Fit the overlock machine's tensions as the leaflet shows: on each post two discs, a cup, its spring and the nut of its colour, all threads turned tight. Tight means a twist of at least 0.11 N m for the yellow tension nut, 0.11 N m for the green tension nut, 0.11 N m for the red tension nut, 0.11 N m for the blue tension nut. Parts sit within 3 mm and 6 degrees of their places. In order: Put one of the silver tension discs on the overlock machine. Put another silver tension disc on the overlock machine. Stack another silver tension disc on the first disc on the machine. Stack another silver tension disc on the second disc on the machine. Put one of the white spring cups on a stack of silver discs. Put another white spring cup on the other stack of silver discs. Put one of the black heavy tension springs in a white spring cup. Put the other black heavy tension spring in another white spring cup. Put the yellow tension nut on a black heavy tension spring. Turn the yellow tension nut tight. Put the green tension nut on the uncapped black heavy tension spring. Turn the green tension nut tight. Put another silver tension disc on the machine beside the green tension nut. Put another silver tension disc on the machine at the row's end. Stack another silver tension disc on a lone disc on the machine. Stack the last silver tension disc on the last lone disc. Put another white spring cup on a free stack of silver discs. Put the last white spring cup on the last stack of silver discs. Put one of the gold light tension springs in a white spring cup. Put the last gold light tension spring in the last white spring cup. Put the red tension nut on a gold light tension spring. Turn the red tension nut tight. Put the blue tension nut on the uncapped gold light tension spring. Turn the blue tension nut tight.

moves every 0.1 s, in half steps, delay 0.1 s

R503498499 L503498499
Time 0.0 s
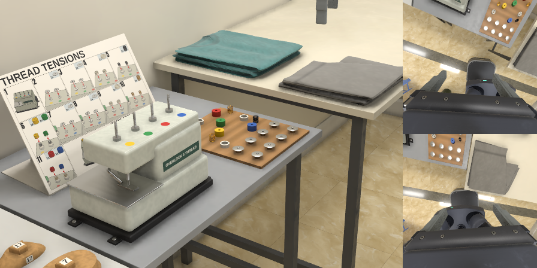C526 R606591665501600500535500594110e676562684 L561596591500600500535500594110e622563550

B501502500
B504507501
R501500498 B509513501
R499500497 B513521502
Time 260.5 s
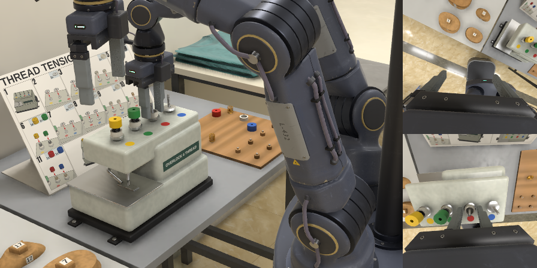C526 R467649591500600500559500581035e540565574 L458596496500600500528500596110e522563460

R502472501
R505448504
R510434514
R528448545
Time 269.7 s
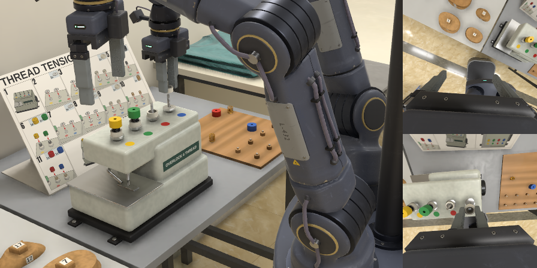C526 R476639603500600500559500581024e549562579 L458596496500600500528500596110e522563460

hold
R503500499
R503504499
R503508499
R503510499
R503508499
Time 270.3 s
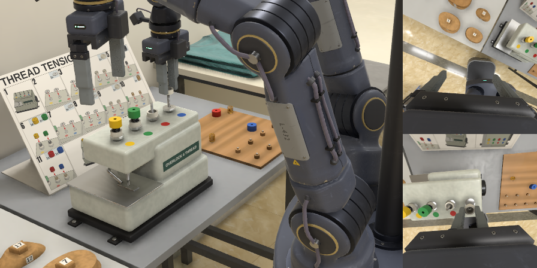C526 R476641603500600500559500581024e548562579 L458596496500600500528500596110e522563460

R503508499
R502510501
R502510501
R503510499
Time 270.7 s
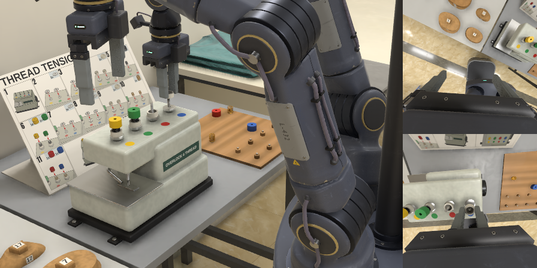C526 R476643603500600500559500581024e548562579 L458596496500600500528500596110e522563460

R503508499
R502508501
R502510501
R502510501
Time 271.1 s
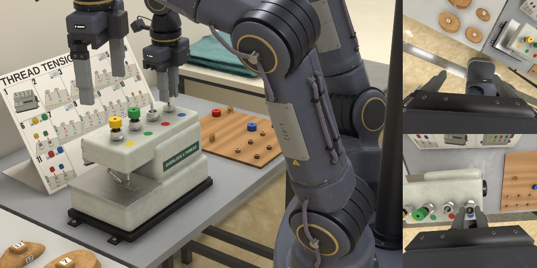C526 R476646603500600500559500581024e547563579 L458596496500600500528500596110e522563460

R503508499
R503508499
R502510501
R502510501
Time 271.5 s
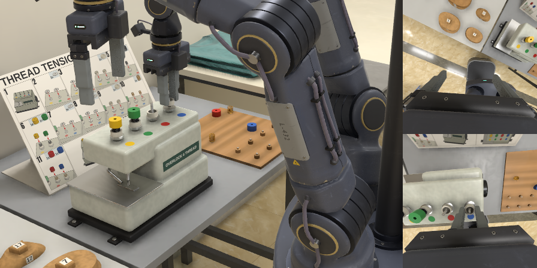C526 R476648603500600500559500581024e547563579 L458596496500600500528500596110e522563460

R502510501500500500511
hold
hold
hold
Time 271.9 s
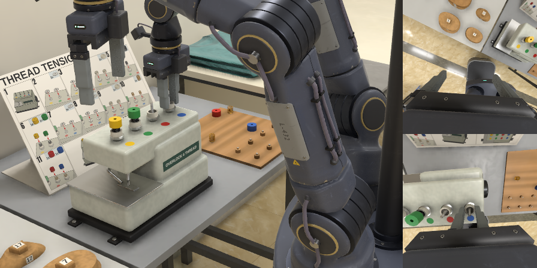C526 R476649603500600500559500581035e546563579 L458596496500600500528500596110e522563460

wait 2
R503488499
R502472501
R504448506
R509434516500500500492
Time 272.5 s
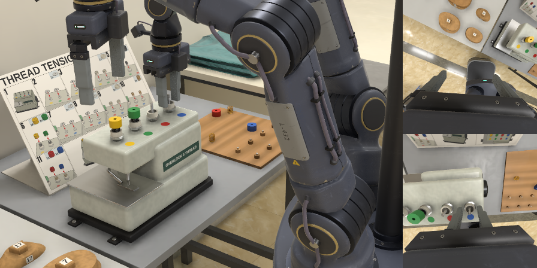C526 R476645603500600500558500581035e548562579 L458596496500600500528500596110e522563460

R523456547
R537490578
R542526593e507502528
R543546591e495504526
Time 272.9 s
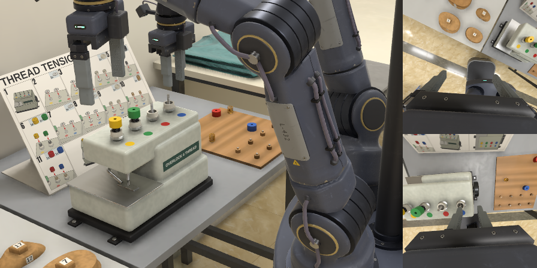C526 R482640616500600500558500581035e552562585 L458596497500600500528500596110e522563460

R539562585e487508525
R537570578e480510527
R535576573e473514526
R534578570e467518531
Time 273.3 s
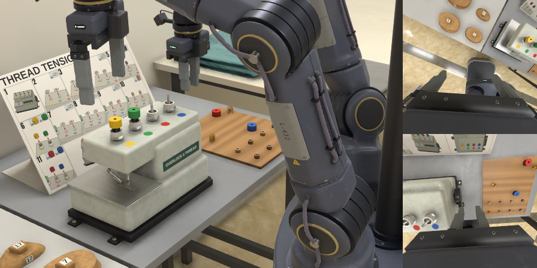C526 R490655633500600500558500581027e547564590 L458596497500600500528500596110e522563460

R533580568e464524534
R531580565e461528537
R533584568e459532542
R530582564e460536545
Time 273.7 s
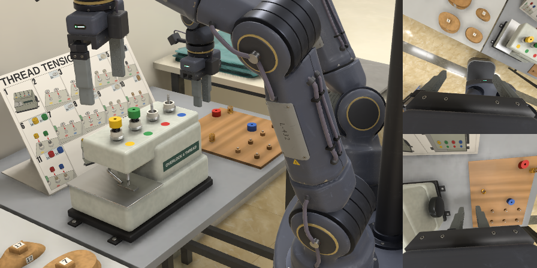C526 R496670646501600500558500581027e539570598 L458596497500600500528500596110e522563460

R524580550e463538542
R515572533e466536534
R509552516
R504530506
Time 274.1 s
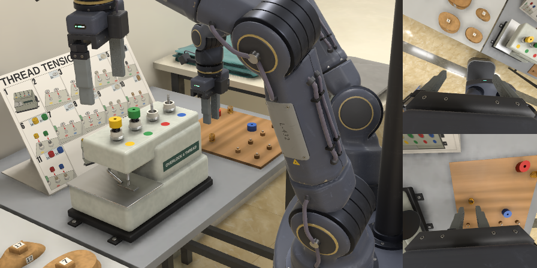C526 R500686655500600500558500581027e533577606 L458595497500600500528500596110e522563460

R503514499
R501506498
R501502498
R501500498
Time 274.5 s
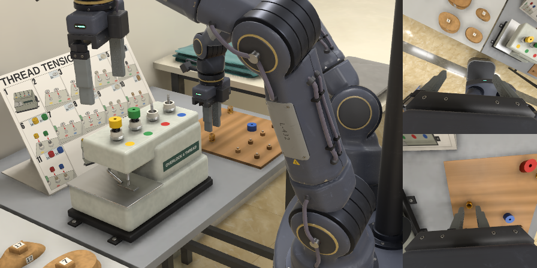C526 R500689656500600500558500581027e532578607 L458596497500600500528500596110e522563460

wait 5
R501498498
hold
hold
hold
R498510499
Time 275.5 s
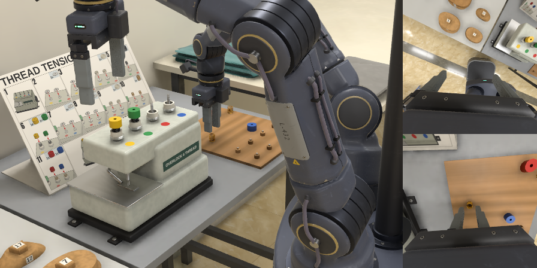C526 R500690655500600500559500581027e532578606 L458596497500600500528500596110e522563460

R498522499
R498528499
R503526499
R503516499
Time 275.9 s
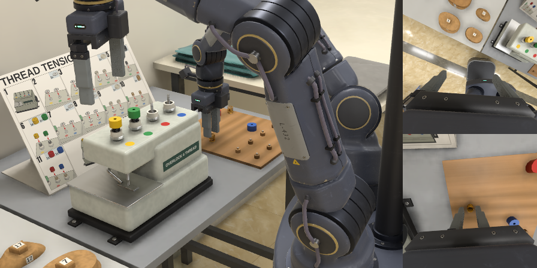C526 R500695655500600500559500581027e529581608 L458596497500600500528500596110e522563460

hold
hold
R501498498500500500482
hold
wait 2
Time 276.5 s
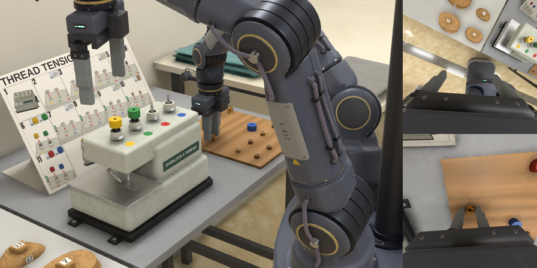C526 R500696655500600500558500581018e529581608 L458596497500600500528500596110e522563460

hold
hold
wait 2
R502486501
R501470498
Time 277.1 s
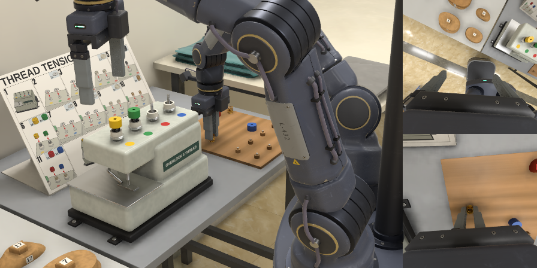C526 R500695655500600500558500581016e529581608 L458596497500600500528500596110e522563460

R498444493
R494424483
R483410464
R475410446
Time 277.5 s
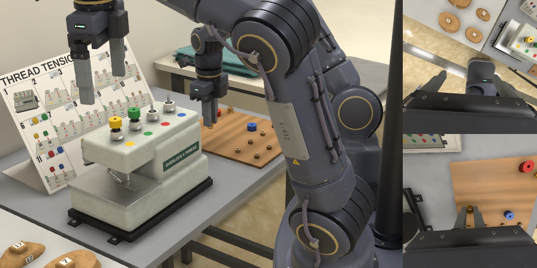C526 R497678650500600500558500581016e536573602 L458595497500600500528500596110e522563460

R470410438
R469410435e533468452
R469410435e533472457
R469410435e533478463
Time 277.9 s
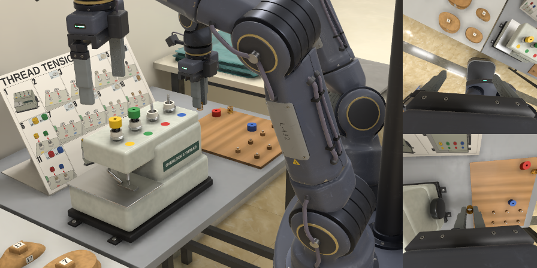C526 R490659637500600500559500581016e543566593 L458596497500600500528500596110e522563460

R469410433e531482469
R469414433e525486473
R468418431e516488474
R466422425e509492471
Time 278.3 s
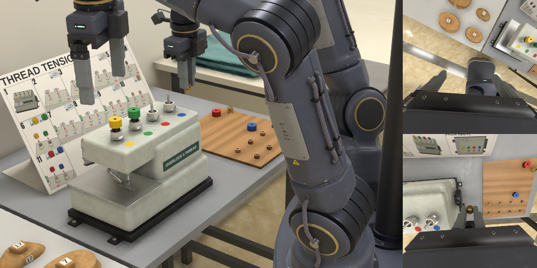C526 R483641623500600500558499581016e549563586 L458595497500600500528500596110e522563460

R462432418
R457442409
R454464404
R453484402
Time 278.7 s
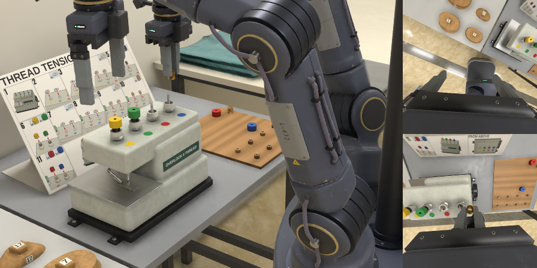C526 R474631604501600501558499581016e548562580 L458596497500600500528500596110e522563460

R457508414
R466522430
R483526460
R494522481
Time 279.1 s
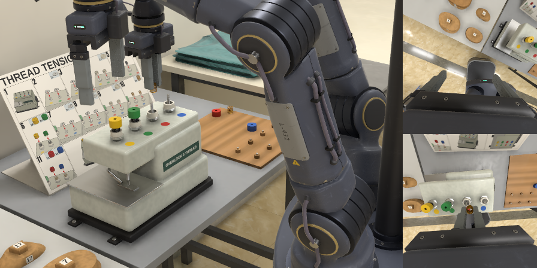C526 R468635592501600501559499581016e543564573 L458596496500600500528500596110e522563460

R500514496499500502500
R501508498
hold
R502500501
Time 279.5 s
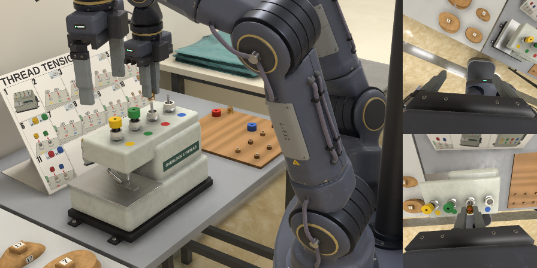C526 R467637591500600500559500581016e542564573 L458596496500600500528500596110e522563460

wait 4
R504498501
hold
hold
hold
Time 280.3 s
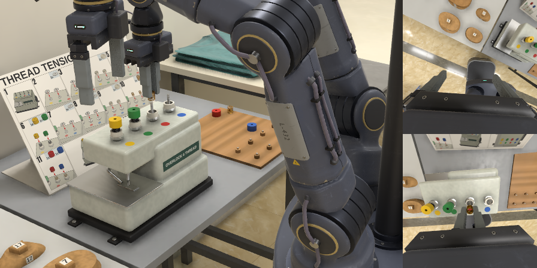C526 R467637591500600500559500581016e543564573 L458596496500600500528500596110e522563460

R502500501
R502504501
R502506501
R502508501
R502510501
R502510501
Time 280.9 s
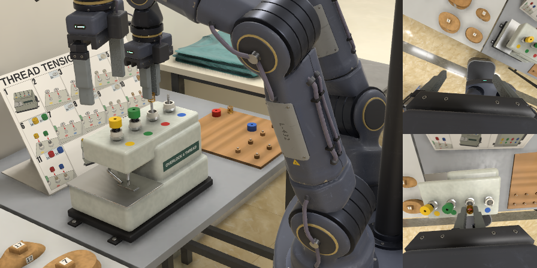C526 R467639591500600500559500581016e542564573 L458596496500600500528500596110e522563460

R502510501
R502510501
R502510501
R503510499e495502492
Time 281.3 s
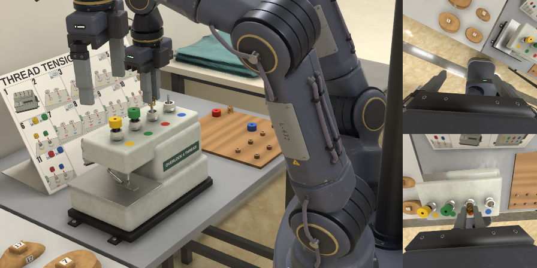C526 R467641591500600500559500581016e542565573 L458596496500600500528500596110e522563460

R503510499
R503510499
R502510501
R502510501
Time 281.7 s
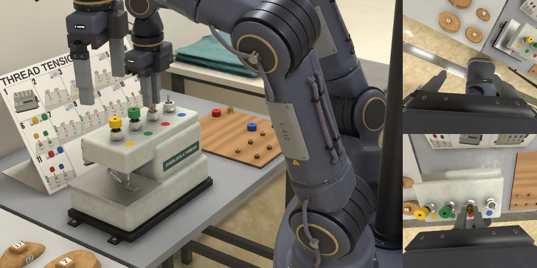C526 R467644591500600500559500581016e541565572 L458596496500600500528500596110e522563460

R502508501
hold
R502500501
R502500501
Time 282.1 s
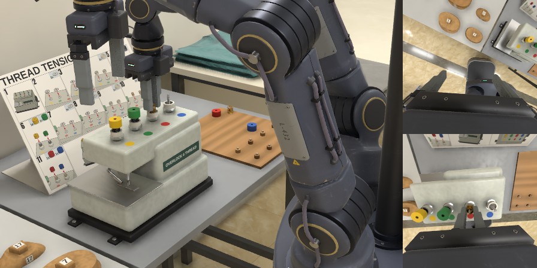C526 R467645591500600500559500581016e540565572 L458596496500600500528500596110e522563460

R502502501
R503506499
R503506499500500500511
hold
hold
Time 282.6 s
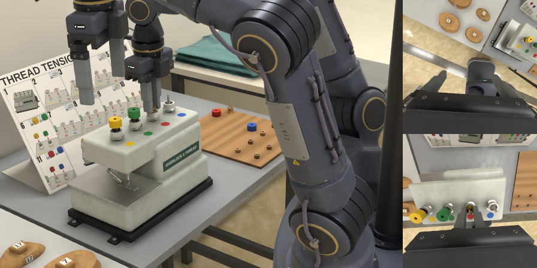C526 R467647591500600500558500581016e540565572 L458596496500600500528500596110e522563460

hold
hold
hold
hold
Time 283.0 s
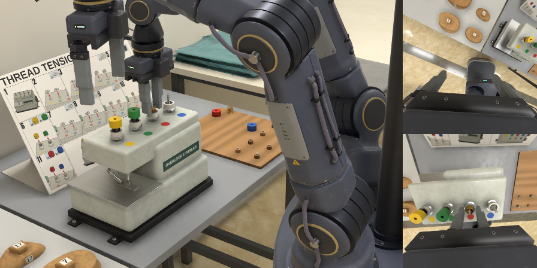C526 R467647591500600500558500581027e540565572 L458596496500600500528500596110e522563460

hold
R502486501
R503472503
R510454514
R515446533
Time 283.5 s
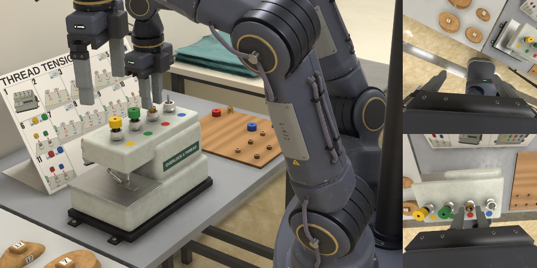C526 R468640593500600500558500581027e542564573 L458596496500600500528500596110e522563460

R528460564500494500500
R539488591500488500500
R548506607500482500500
R547512609500478500500
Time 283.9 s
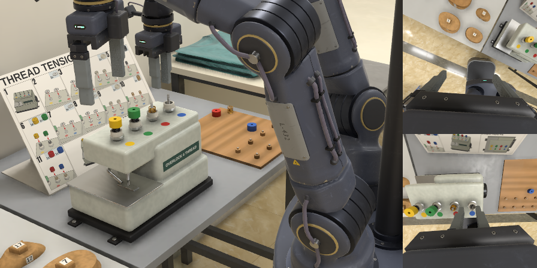C526 R476638612500600500550500586027e547563582 L458596497500600500528500596110e522563460

R545516604500474500500e509502540
R545522602500474500500e504504536
R545530602502476501500
R544534600502476501500
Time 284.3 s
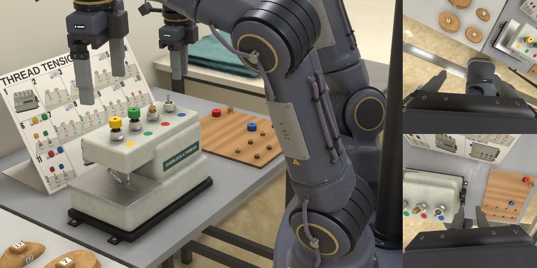C526 R484642631500600500536500593027e548564590 L458596497500600500528500596110e522563459

R543538597500476500500
R542544599500476500500
R541548596502476501500
R542552593502474501500
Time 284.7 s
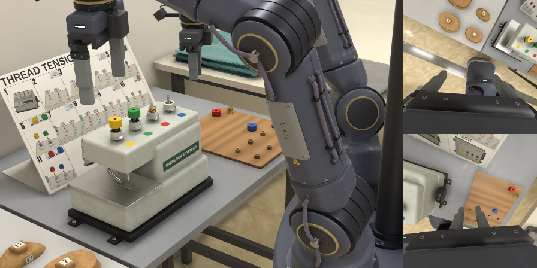C526 R494653654500600499517501599027e546567599 L458596497500600500528500596110e522563459

R539552589502474501500
R541556592502476501500
R540556594502476501500
R541554592500476500500
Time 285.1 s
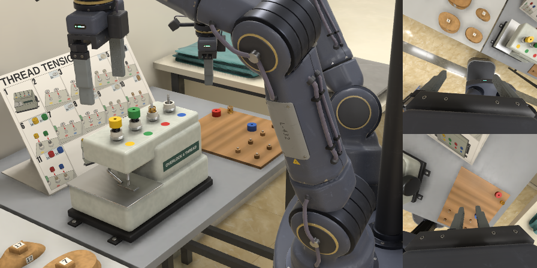C526 R502665673500600500499500600027e541574610 L458596497500600500528500596110e522563459

R541554592502474501500e476552559
R541554592502474501500
R539554589502476501500
R538554587502478501500
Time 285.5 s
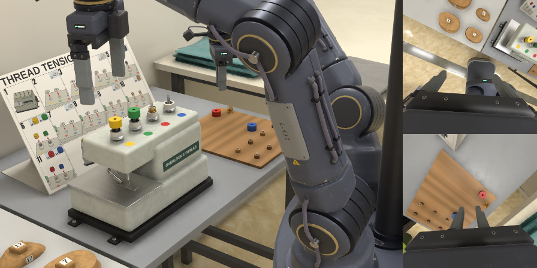C526 R510676692500600499481501598027e538586624 L458595497500600500528500596110e522563460

R531558571502480501500
R524560551502484501500
R511546523502490501500
R504528506
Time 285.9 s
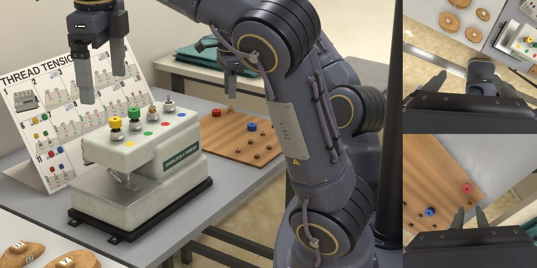C526 R514688702500600500471500596027e538597634 L458595497500600500528500596110e522563460

R501514498
R501508498
hold
hold
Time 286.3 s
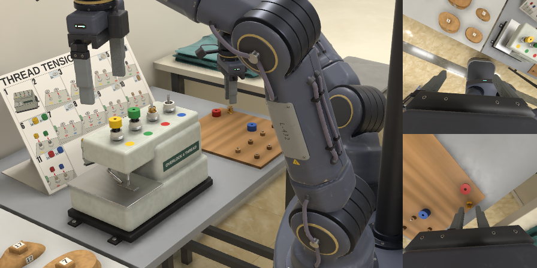C526 R514690702500600500471500596027e537598634 L458595497500600500528500596110e522563460

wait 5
R500498496
hold
hold
hold
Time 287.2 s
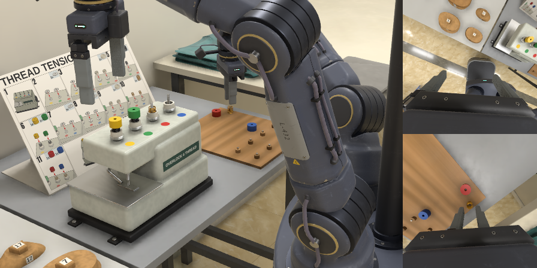C526 R514690701500600500471500596027e537598634 L458595497500600500528500596110e522563460

R500508496
R498520495
R500528496
R501526498
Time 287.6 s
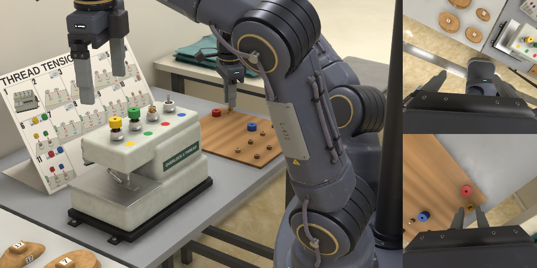C526 R514693701500600500471500596027e537599634 L458596497500600500528500596110e522563460

R501516498
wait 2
R503496499500500500482
hold
R501498498
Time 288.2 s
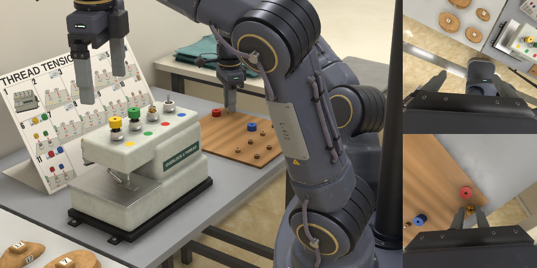C526 R514696701500600500471500596027e536600635 L458595497500600500528500596110e522563460

R501498498
hold
hold
hold
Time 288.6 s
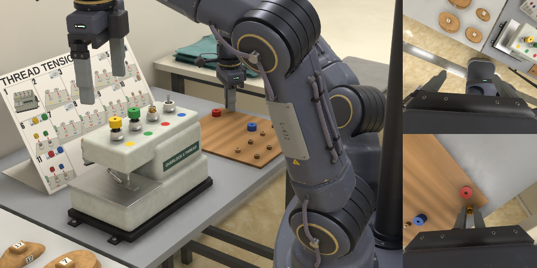C526 R514696701500600500471500596016e536600635 L458595497500600500528500596110e522563460

hold
R501486498
R501472496
R498446489
R492430476500502500500
R481426448500508500500
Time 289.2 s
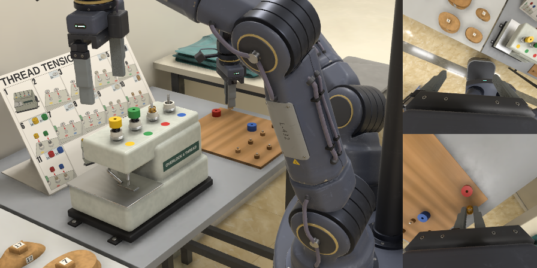C526 R513688700500600500471500596016e538594632 L458595497500600500528500596110e522563460

R475432424498516499500e497438439
R469436412500522500500
R466438406500528500500
R468440409498530499500
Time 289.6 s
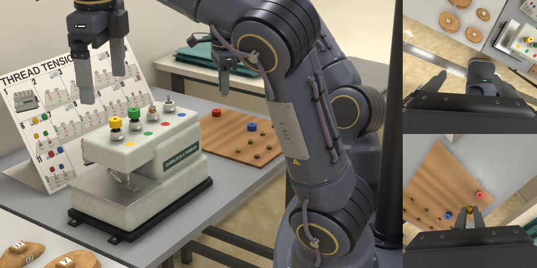C526 R506673682499600501486499599016e539581618 L458596497500600500528500596110e522563460

R466440408498530499500
R466440406498530499500
R468440407498530499500
R468440409500532500500
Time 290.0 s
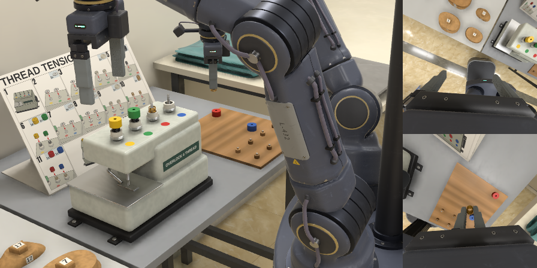C526 R499660663500600500508500600016e543571605 L458596497500600500528500596110e522563460

R467442411500532500500
R466440408498530499500e519474449
R468442407498530499500e517478453
R467442405498532499500e519482456
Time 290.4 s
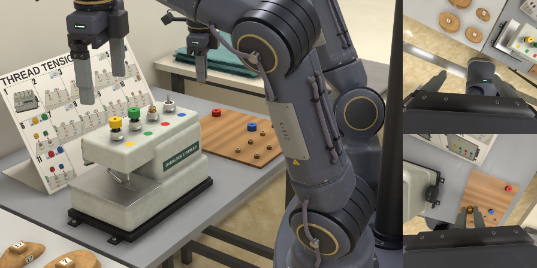C526 R493650647500600500527500596016e548565595 L458595497500600500528500596110e522563460

R465446404500532500500e516486461
R463450403500530500500e510488461
R464456401500530500500e504490461
R465464399497526501500e499494461
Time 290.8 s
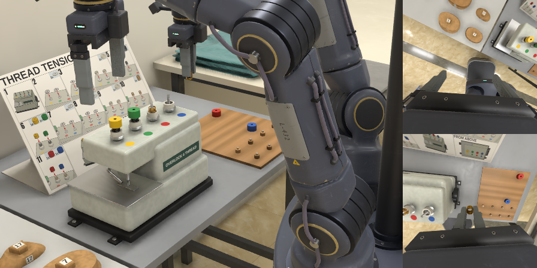C526 R485639627500600501548499588016e551562587 L458595497500600500528500596110e522563460

R465472399497520501500
R467486411498510499500
R473498424500504500500
R485510454
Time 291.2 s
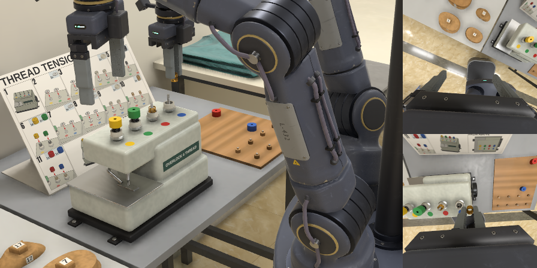C526 R477634607500600500558500581016e550562579 L458596496500600500528500596110e522563460

R495514479
R500512494
R501508498
hold
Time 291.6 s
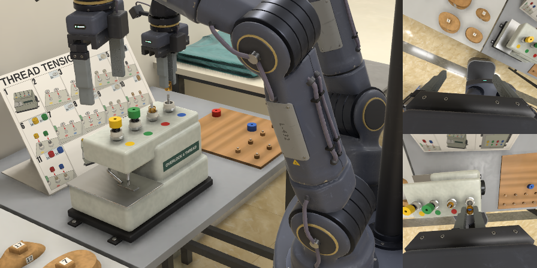C526 R476637602500600500559500581016e549562578 L458596497500600500528500596110e522563460

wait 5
R502500501
hold
hold
hold
R502500501
R501502503
R501506503
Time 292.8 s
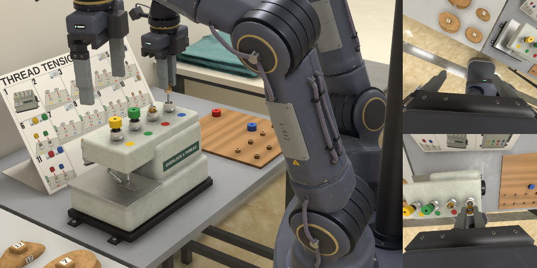C526 R476638603500600500559500581016e549562578 L458596496500600500528500596110e522563460

R502508501
R503510499
R503510499
R502510501
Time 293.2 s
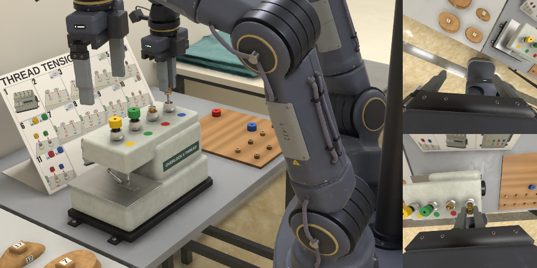C526 R476640603500600500559500581016e548562578 L458596496500600500528500596110e522563460

R502510501
R502510501
R503510499
R503508499
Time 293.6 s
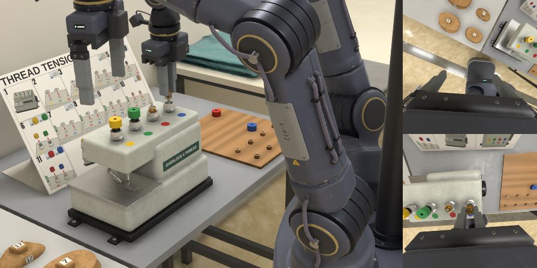C526 R476642603500600500559500581016e547563578 L458596496500600500528500596110e522563460

R502508501
R502510501
R502510501
R503508499
